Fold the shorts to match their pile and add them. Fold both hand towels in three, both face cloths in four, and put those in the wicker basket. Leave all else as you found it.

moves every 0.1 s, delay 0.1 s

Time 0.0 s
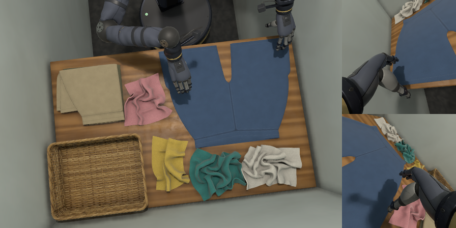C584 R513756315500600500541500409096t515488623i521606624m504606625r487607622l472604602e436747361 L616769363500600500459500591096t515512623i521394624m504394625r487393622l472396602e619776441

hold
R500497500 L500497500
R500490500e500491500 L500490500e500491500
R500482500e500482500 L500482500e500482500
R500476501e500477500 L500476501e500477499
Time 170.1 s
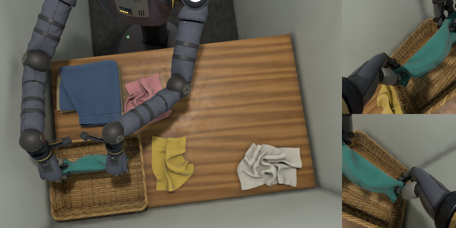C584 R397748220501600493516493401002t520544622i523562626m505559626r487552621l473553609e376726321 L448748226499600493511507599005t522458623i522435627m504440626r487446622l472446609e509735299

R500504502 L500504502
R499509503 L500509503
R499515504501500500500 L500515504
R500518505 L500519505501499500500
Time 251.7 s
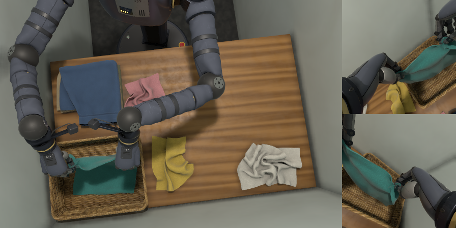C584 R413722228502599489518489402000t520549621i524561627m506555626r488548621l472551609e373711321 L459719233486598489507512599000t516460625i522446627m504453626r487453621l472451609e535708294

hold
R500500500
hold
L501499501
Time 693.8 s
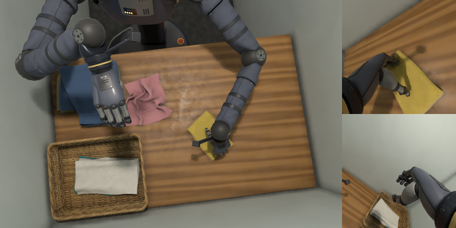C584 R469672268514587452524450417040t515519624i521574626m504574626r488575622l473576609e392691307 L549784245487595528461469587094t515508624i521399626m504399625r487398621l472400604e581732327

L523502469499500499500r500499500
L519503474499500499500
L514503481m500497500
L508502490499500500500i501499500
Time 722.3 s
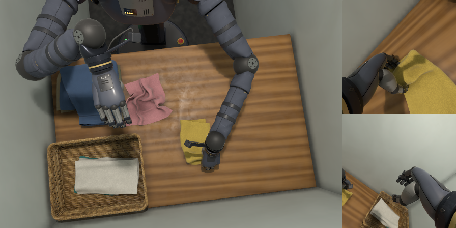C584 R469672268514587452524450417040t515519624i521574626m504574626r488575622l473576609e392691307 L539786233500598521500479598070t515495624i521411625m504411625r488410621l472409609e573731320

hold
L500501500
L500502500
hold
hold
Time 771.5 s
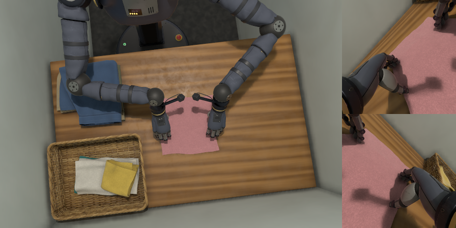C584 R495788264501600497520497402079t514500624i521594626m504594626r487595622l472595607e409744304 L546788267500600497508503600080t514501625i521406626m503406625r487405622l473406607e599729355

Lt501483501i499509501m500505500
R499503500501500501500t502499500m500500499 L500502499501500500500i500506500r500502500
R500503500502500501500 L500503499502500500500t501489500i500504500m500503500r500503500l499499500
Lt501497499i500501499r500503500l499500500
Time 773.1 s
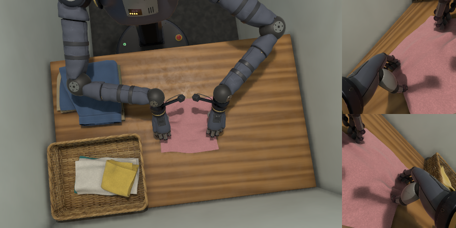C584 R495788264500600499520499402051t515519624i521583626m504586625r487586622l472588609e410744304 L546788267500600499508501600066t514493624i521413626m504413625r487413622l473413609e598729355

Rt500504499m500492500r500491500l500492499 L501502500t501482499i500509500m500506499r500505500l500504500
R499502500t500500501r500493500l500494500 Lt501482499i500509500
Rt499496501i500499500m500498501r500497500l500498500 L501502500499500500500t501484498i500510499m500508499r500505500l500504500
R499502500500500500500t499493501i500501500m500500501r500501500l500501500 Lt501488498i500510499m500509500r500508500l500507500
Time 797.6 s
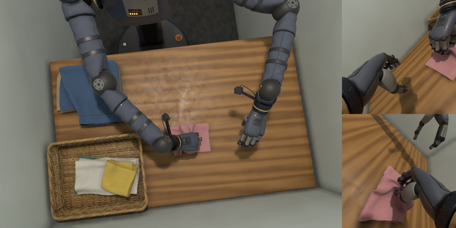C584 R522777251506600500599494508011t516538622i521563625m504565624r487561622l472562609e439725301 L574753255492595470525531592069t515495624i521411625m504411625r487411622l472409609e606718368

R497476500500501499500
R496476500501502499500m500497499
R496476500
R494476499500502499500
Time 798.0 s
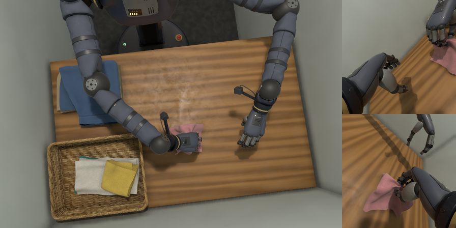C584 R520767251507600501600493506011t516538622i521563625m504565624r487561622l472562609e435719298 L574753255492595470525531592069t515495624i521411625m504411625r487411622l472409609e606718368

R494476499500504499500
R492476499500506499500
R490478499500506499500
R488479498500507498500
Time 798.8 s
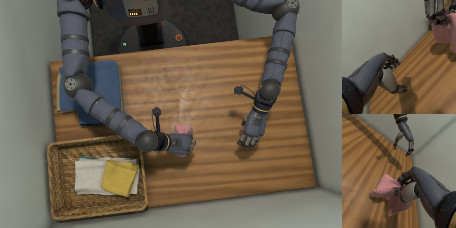C584 R513749249510599499599490491011t515538622i521563625m504564624r487561622l472562609e421711295 L574753255492595470525531592069t515495624i521411625m504411625r487411622l472409609e606718368

R498498500e497498500
hold
hold
hold
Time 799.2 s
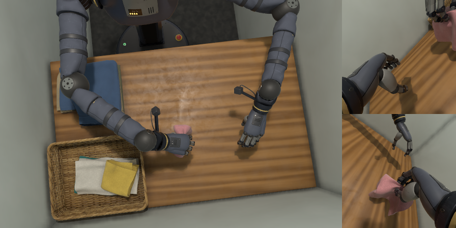C584 R512748249511599499599489490011t514538622i521563625m504564624r487561621l472562609e419710295 L574753255492595470525531592069t515495624i521411625m504411625r487411622l472409609e606718368

hold
hold
hold
hold
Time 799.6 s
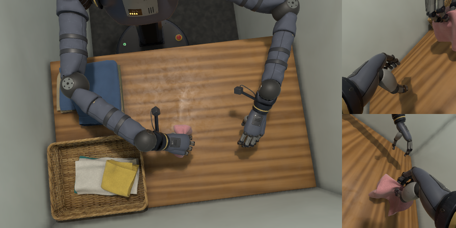C584 R512748249511599499599489490011t514538622i521563625m504564624r487561621l472562609e419710295 L574753255492595470525531592069t515495624i521411625m504411625r487411622l472409609e606718368

hold
hold
hold
hold
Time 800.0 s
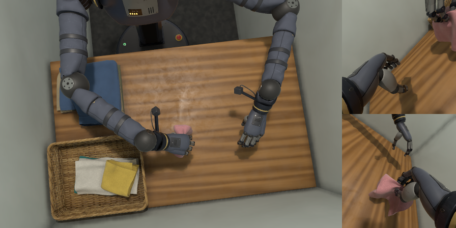C584 R512748249511599499599489490011t514538622i521563625m504564624r487561621l472562609e419710295 L574753255492595470525531592069t515495624i521411625m504411625r487411622l472409609e606718368

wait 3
R500499500 L500499500
R500495500e500496500 L500495500e500496499
R500487500e500488500 L500487500e500488499
R499479501e500481500 L499479501e500482500
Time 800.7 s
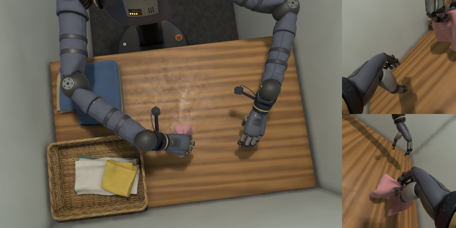C584 R512747249511599499599489490011t515538622i521563625m504564624r487561621l472562609e419709295 L574752255492595470525531592069t515495624i521411625m504411625r487411622l472409609e606717368

R499474501e500477500 L499474501e500478500
R499475501e500477500 L499475501e500478499
R500479500e500480500 L500479500e500480499
R500483500e500483500 L500483500e500482500
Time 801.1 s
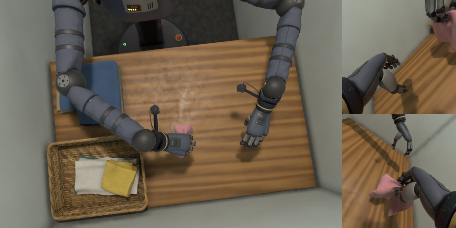C584 R512737249511599499599489490011t515538622i521563625m504564624r487561621l472562609e419700295 L573742255492595470525531592069t515495624i521411625m504411625r487411622l472409609e606708368

R500482500e500482500 L501482500e500482500
R500482500e500481500 L500482500e500481500
R500486500e500484500 L500487500e500482500
Re500491500 Le499490499
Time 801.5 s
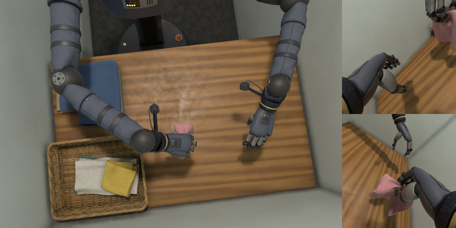C584 R512729249511599499599489490011t515538622i521563625m504564624r487561621l472562609e419692295 L574734255492595470525531592069t515495624i521411625m504411625r487411622l472409609e606700368

L500499500
hold
hold
hold
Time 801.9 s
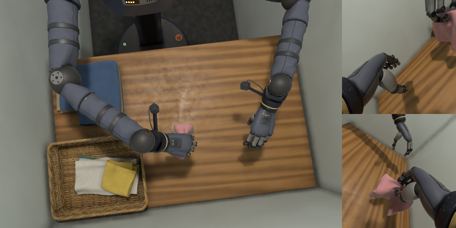C584 R512728249511599499599489490011t515538622i521563625m504564624r487561621l472562609e419690295 L574733255492595470525531592069t515495624i521411625m504411625r487411622l472409609e606698368

hold
hold
hold
hold
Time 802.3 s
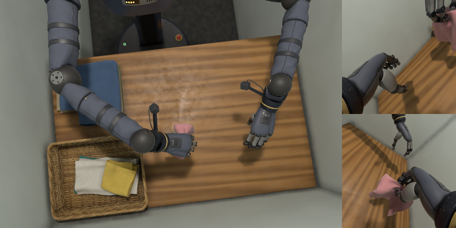C584 R512728249511599499599489490011t515538622i521563625m504564624r487561621l472562609e419690295 L574733255492595470525531592069t515495624i521411625m504411625r487411622l472409609e606698368

R495500499500503500500
R490500499500507500500
R484499498500510500500
R479499497500513499500
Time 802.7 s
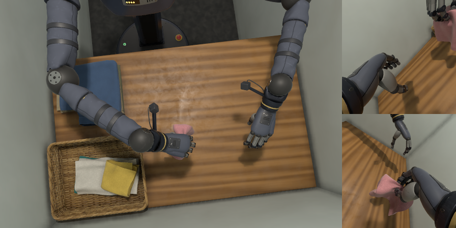C584 R510728249511599498598489485011t514538622i521563625m504564624r487561621l472562609e416690295 L574733255492595470525531592069t515495624i521411625m504411625r487411622l472409609e606698368

R478499496500514499500
R478500496500514500500
R479500496500515500500i500493498
R479500497500515500500
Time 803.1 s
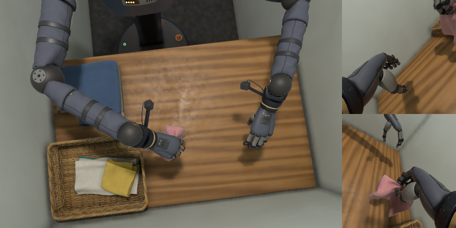C584 R501728247511599496593489466011t514538622i521562624m504564624r487561621l472562609e405688296 L574733255492595470525531592069t515495624i521411625m504411625r487411622l472409609e606698368

R478499497500514500500r500499500e480488504
R478499496500514500500
R478499496500514500500l500499500
R479500496500514500500
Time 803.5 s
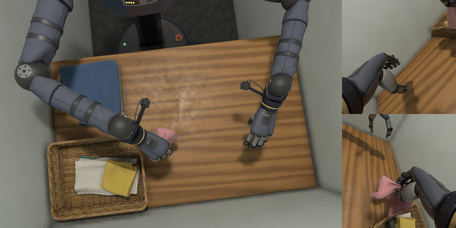C584 R492728245510599494584488447010t513538622i521562624m504564624r487560621l472562609e396684298 L574733255492595470525531592069t515495624i521411625m504411625r487411622l472409609e606698368

R479500496500515500500t503509497
R479500496500514500500m500497499
R483499497500511500500
R488500498500508500500i499494498
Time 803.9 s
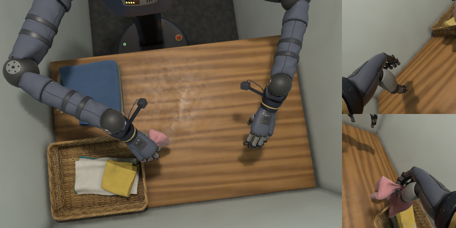C584 R483728243509599492571488430010t512538622i521561624m504564624r487560621l472561609e389682300 L574733255492595470525531592069t515495624i521411625m504411625r487411622l472409609e606698368

R494500499500505500500
L500500500
hold
hold
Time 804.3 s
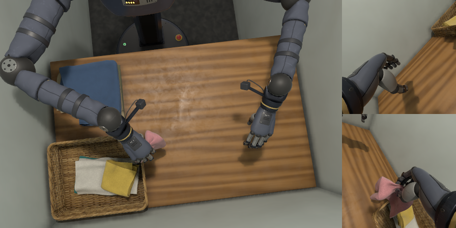C584 R479728243508599491565488425010t512538622i521561624m504564624r487560621l472561609e387681301 L574733255492595470525531592069t515495624i521411625m504411625r487411622l472409609e606698368

hold
hold
hold
Re500516499
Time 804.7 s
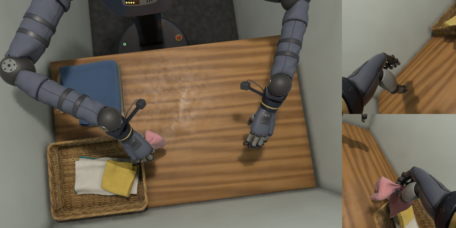C584 R479728243508599491565488425010t512538622i521561624m504564624r487560621l472561609e387681301 L574733255492595470525531592069t515495624i521411625m504411625r487411622l472409609e606698368

Re500529499 Le500500500
Re501534500
R500500500e505534500
Re508536501
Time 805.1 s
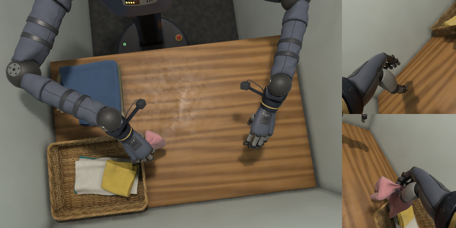C584 R479728243508599491565488425010t512538622i521561624m504564624r487560621l472561609e387691300 L574733255492595470525531592069t515495624i521411625m504411625r487411622l472409609e606698368

Re510535502
Re512534503
Re515534504
Re518534505
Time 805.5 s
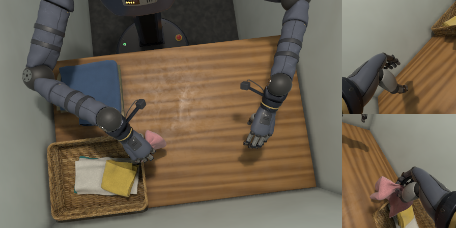C584 R479728243508599491565488425010t512538622i521561624m504564624r487560621l472561609e391706301 L574733255492595470525531592069t515495624i521411625m504411625r487411622l472409609e606698368

Re520532506
Re522529506
Re525528507
Re528527508
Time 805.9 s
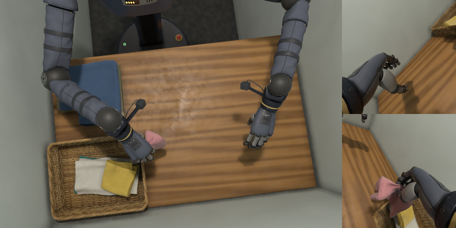C584 R479728243509599491565488425010t512538622i521561624m504564624r487560621l472561609e399720304 L574733255492595470525531592069t515495624i521411625m504411625r487411622l472409609e606698368

Re531525509
Re533523510
Re529517509
hold
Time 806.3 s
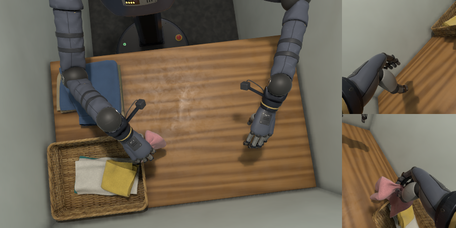C584 R479728243509599491565488425010t512538622i521561624m504564624r487560621l472561609e412731308 L574733255492595470525531592069t515495624i521411625m504411625r487411622l472409609e606698368

hold
hold
hold
hold
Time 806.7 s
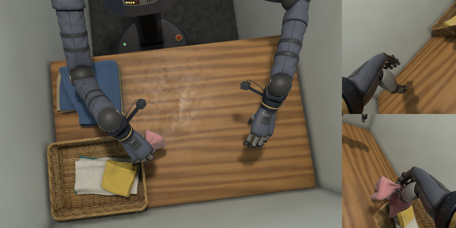C584 R479728243508599491565488425010t512538622i521561624m504564624r487560621l472561609e416733309 L574733255492595470525531592069t515495624i521411625m504411625r487411622l472409609e606698368

hold
hold
hold
hold
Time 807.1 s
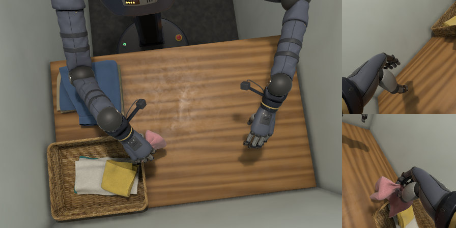C584 R479728243508599491565488425010t512538622i521561624m504564624r487560621l472561609e416733309 L574733255492595470525531592069t515495624i521411625m504411625r487411622l472409609e606698368

R492500499500503500500e492499500
R483500498500507500500e482498499
R473500496500511500500e479500501
R466500494500514500500
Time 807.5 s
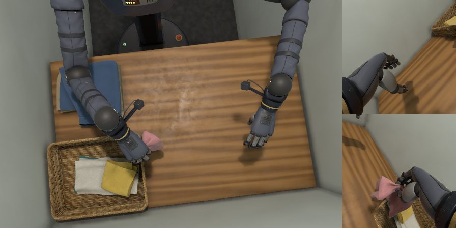C584 R475728242507599490559488421010t512538622i521561624m504564624r487560621l472561609e412732309 L574733255492595470525531592069t515495624i521411625m504411625r487411622l472409609e606698368

R463499494500515500500
R463500496500516500500
R464500496500516500500
R464500496500515501500
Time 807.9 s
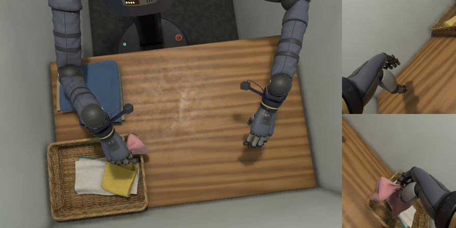C584 R459728240505599489540487409010t511538622i521561624m504564624r487560621l472561609e404734311 L574733255492595470525531592069t515495624i521411625m504411625r487411622l472409609e606698368

R464500496501514501500
R462501496501513500500
R461502496501512500500m500497500
R461503497501512500500
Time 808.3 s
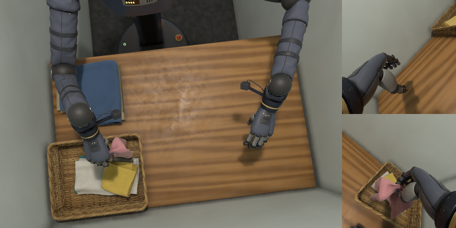C584 R443728238503599489521488403009t511538622i521561624m504564624r487560621l472561609e397735313 L574733255492595470525531592069t515495624i521411625m504411625r487411622l472409609e606698368

R462504498501512501500i500494499
R463504498500511501500t505510498m500497499r500499500
R470504499500509500500r500498500l500499500
R478503500501507500500t505511497i499494498m500496499
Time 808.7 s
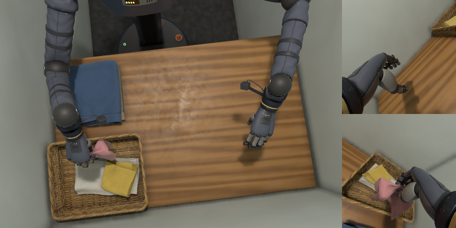C584 R426730237501599489504489401009t511538622i521560625m504564625r487560622l472561609e390736316 L574733255492595470525531592069t515495624i521411625m504411625r487411622l472409609e606698368

R488501500t506511497i499492498m500495499r500497500l500498500
R496500500500501501500
Rt506512496
Ri499492497m501495498r501497500l501499500
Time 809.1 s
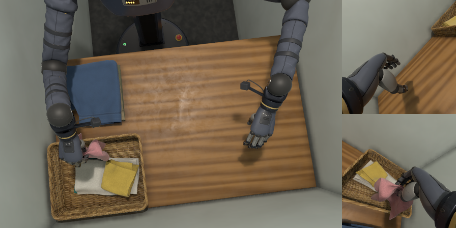C584 R422731237500599490500490401008t511538623i521560625m504563625r487559622l472559609e388736318 L574733255492595470525531592069t515495624i521411625m504411625r487411622l472409609e606698368

Rt506513496
Rl500499500
Rr500498499
hold
